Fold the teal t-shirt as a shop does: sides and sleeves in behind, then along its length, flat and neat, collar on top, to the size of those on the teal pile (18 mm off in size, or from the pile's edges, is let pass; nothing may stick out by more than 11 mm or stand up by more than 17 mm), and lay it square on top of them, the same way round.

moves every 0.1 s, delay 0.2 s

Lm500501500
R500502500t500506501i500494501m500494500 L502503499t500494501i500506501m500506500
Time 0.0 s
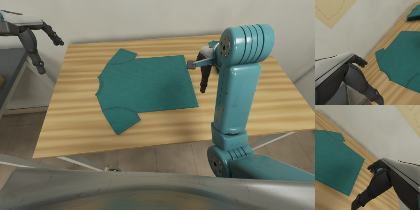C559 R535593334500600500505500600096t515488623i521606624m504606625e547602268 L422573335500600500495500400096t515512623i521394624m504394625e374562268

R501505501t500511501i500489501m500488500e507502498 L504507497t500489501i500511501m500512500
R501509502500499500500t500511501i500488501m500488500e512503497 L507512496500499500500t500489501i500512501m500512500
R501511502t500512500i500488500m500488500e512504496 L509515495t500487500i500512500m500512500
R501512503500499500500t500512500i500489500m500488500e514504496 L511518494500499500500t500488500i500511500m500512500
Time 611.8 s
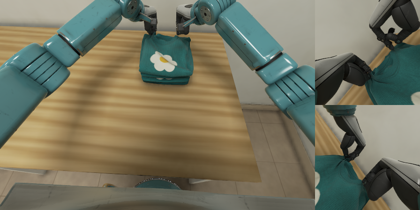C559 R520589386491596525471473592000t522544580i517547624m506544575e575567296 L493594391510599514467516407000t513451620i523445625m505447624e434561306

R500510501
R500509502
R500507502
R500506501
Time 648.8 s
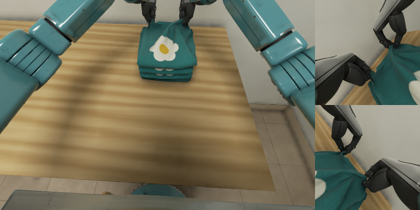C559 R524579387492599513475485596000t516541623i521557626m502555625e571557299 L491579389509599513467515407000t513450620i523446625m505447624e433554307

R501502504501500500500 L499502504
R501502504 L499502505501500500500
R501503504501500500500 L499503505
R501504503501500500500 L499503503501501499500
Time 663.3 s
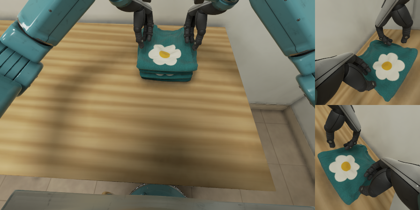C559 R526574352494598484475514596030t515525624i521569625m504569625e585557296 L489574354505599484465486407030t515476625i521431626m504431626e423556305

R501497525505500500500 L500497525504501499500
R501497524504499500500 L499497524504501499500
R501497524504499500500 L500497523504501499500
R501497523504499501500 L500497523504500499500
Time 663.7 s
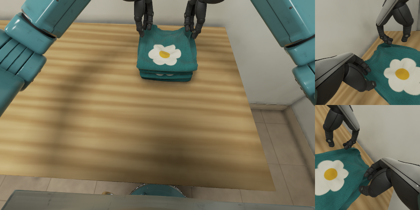C559 R527572364494599490474508596030t515525624i521569625m504569625e581554298 L488572366505599490464492407030t515476625i521431626m504431626e426553306

R501498522504500501500 L500497522504500499500
R501498521504500500500 L500498521504501499500
R500498520504499500500 L500499520503501500500
R500499518503499500500 L500499518503500500500
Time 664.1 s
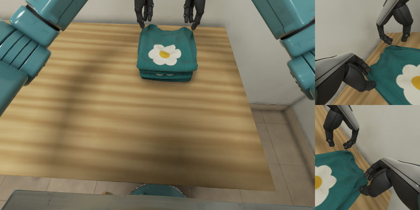C559 R527571374493600495473503596030t515525624i521569625m504569625e577551299 L488571376506600495463498407030t515476625i521431626m504431626e430550307

R500500517503500500500 L501499516503500499500
R500499515503500500500 L501500515503500499500
R500500513503500500500 L500500513503500500500
R500500511 L500500511
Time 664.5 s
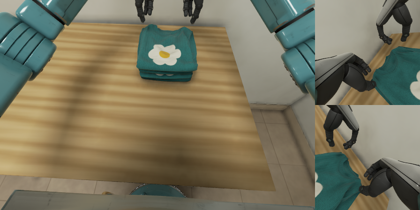C559 R527571382493600500472498596030t515525624i521569625m504569625e572548301 L489571384507600499462502407030t515476625i521431626m504431626e435547308

R500500509501500501500 L500500509501501500500
R500499506 L500500506
R500500502501500500500 L501500502501500500500
hold
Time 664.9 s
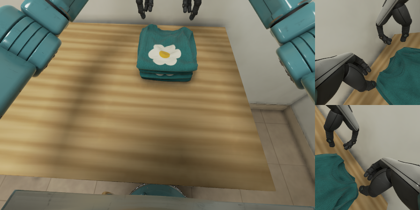C559 R527570387492600502472496596030t515525624i521569625m504569625e569546302 L488571390507600501462504408030t515476625i521431626m504431626e438544308

hold
hold
Rt512505500i501510501m500504501
Rt537521494i502532498m500518503
Rt550541479i504557486m500552499
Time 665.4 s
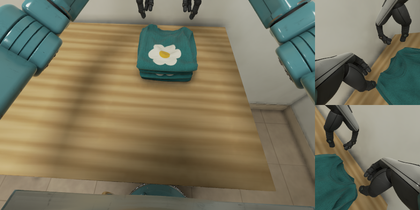C559 R527570388492600503472495596030t515525624i521569625m504569625e569546302 L489571390507600502462505408030t515476625i521431626m504431626e439544308

Rt541557463i504558476m501570484
Rt508562455i504544474m501562475
Rt492544466i502521483m501535477
Rt488523481m500514488
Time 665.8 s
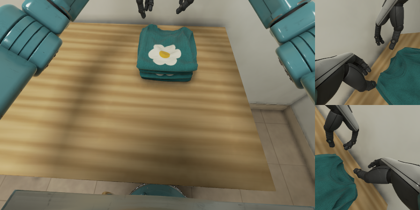C559 R527570388492600503472495596044t565559608i525621616m504616627e569546302 L489571390507600502462505408030t515476625i521431626m504431626e439544308

Rt492506497i497493507m500498502
Rt497489508i491467523m499462520
Rt490473514i490435526m500413510
Rt480459510i493425517m501403474
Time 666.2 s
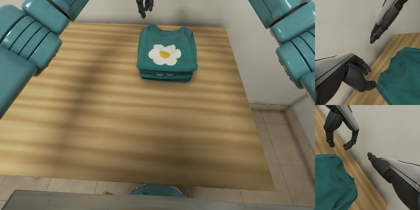C559 R527570388492600503472495596027t559602574i526639603m504651605e569546302 L489571390507600502462505408030t515476625i521431626m504431626e439544308

Rt468452497i498441504m502432454
Rt475466493
Rt484481495
Rt494494498i500497499
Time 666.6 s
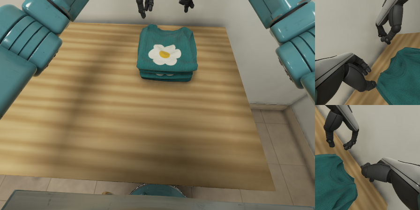C559 R527570388492600503472495596000t539566587i516564628m505549594e569546302 L489571390507600502462505408030t515476625i521431626m504431626e439544308

Rt498498498i500497499m500499498
R500501497501500500500t498498499i501496499m501500496
R500502494502499500500
R501503491503499500500t498499500i500498500
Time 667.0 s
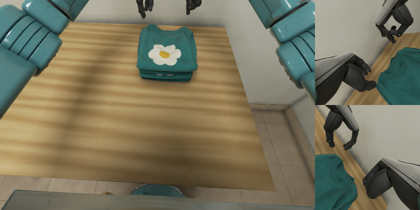C559 R527570388492600503472495596000t523546581i517551625m506544578e569546302 L489571390507600502462505408030t515476625i521431626m504431626e439544308

R502503488504499501500t499499500
R501504486505499501500e522515492
R501506485506499501500
R501507486506499501500i500499500
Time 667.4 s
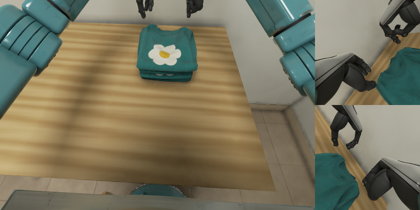C559 R528571385492599508471490595000t521545580i517548624m507544575e574551300 L489571390507600502462505408030t515476625i521431626m504431626e439544308

R501508487506499501500
R501509488507498501500i500499500
R500511489507498501500i500501500
R500511492507499501500i500501500
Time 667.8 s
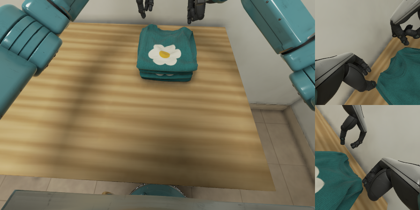C559 R528574379491598516470482594000t521544580i517548624m507544575e583558296 L489571390507600502462505408030t515476625i521431626m504431626e438544308

R500511495506499501500
R500511497
R500511498i500502501
R499511499
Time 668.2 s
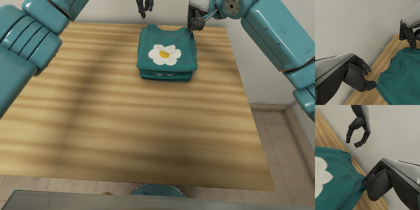C559 R528579376489596527468471590000t521544580i518546624m507544575e588565291 L489571390507600502462505408030t515476625i521431626m504431626e439544308

R499511499
R500509500
R500507500
R500505500
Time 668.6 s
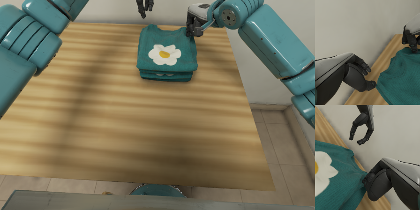C559 R528583375489596527468471590000t521544580i518547624m507544575e589568290 L489571390507600502462505408030t515476625i521431626m504431626e439544308

hold
hold
hold
hold
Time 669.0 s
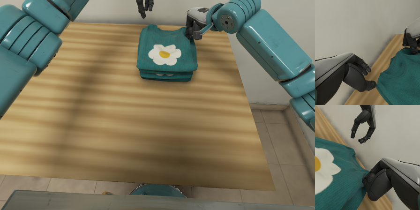C559 R528585375489596527468471590000t521544580i518547624m507544575e589569289 L489571390507600502462505408030t515476625i521431626m504431626e439544308

hold
hold
R500501500
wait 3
R502501500
R503501500
R503500500
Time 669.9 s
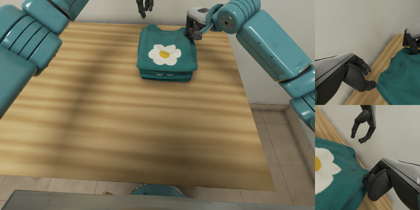C559 R528586375489596527468471590000t521544580i518547624m507544575e589569289 L489571390507600502462505408030t515476625i521431626m504431626e439544308

R503500500
R503501500
R503501500
R503501500
